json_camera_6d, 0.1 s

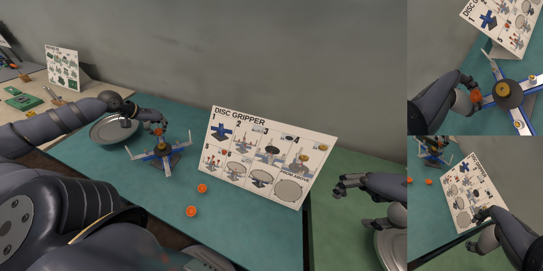R 337 160 318, 0 69 72, -26 -70 67, 46, tips 15 16 124, 24 77 126, 6 77 125, -10 40 66, -22 39 59. L -203 -17 637, 2 64 76, -86 40 -31, 22, tips 15 -27 124, 24 -63 125, 6 -65 125, -10 -43 56, -22 -42 51. Base. Head 30 46. Camera 586, 0 -70 -72
{"right": {"position": [0.337, 0.160, 0.318], "rotation": [-0.965, 0.192, -0.182, -0.264, -0.696, 0.667], "gripper": 0.046, "thumb": [0.015, 0.016, 0.124], "index": [0.024, 0.077, 0.126], "middle": [0.006, 0.077, 0.125], "ring": [-0.010, 0.040, 0.066], "little": [-0.022, 0.039, 0.059]}, "left": {"position": [-0.203, -0.017, 0.637], "rotation": [0.505, 0.652, -0.566, -0.863, 0.398, -0.311], "gripper": 0.022, "thumb": [0.015, -0.027, 0.124], "index": [0.024, -0.063, 0.125], "middle": [0.006, -0.065, 0.125], "ring": [-0.010, -0.043, 0.056], "little": [-0.022, -0.042, 0.051]}, "base": [0.000, 0.000, 0.000], "head": [0.523, 0.803]}

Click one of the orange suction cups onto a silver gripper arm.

{"right": {"position": [0.338, 0.160, 0.318], "rotation": [-0.964, 0.191, -0.182, -0.264, -0.696, 0.667], "gripper": 0.046, "thumb": [0.015, 0.017, 0.124], "index": [0.024, 0.077, 0.126], "middle": [0.006, 0.077, 0.125], "ring": [-0.010, 0.040, 0.066], "little": [-0.021, 0.039, 0.059]}, "left": {"position": [-0.203, -0.014, 0.641], "rotation": [0.505, 0.652, -0.566, -0.863, 0.399, -0.310], "gripper": 0.007, "thumb": [0.016, -0.038, 0.122], "index": [0.023, -0.060, 0.124], "middle": [0.006, -0.058, 0.123], "ring": [-0.010, -0.044, 0.055], "little": [-0.021, -0.042, 0.051]}, "base": [0.000, 0.000, 0.000], "head": [0.521, 0.802]}
